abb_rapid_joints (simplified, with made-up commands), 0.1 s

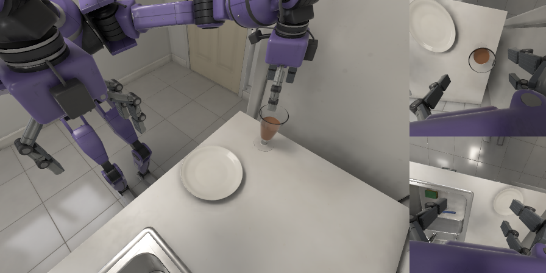R joints 150 64 -98 82 -59 97 -133, 609 -127 311, 0 0 -100, 0 100 0, 128. L joints 114 62 -52 57 -100 110 -139, 730 304 231, 7 1 -100, -36 93 -2, 128. Torso joints 411. Camera 898 -156 595, -44 46 -77, 73 68 -1
T_ROB_R: MoveAbsJ [149.8,64.1,-98.1,81.9,-59.2,97.4,-132.7], v10, fine, tool0;
T_ROB_R: g_MoveTo 127.9;
T_ROB_L: MoveAbsJ [113.9,62.1,-51.7,56.7,-99.5,109.7,-139.4], v10, fine, tool0;
T_ROB_L: g_MoveTo 128.0;
Set_torso [410.7];

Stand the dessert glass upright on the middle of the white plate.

T_ROB_R: MoveAbsJ [149.9,64.1,-98.1,81.8,-59.2,97.6,-132.8], v40, fine, tool0;
T_ROB_L: MoveAbsJ [110.6,58.9,-48.5,51.6,-103.5,110.1,-140.2], v300, fine, tool0;
Set_torso [409.5];
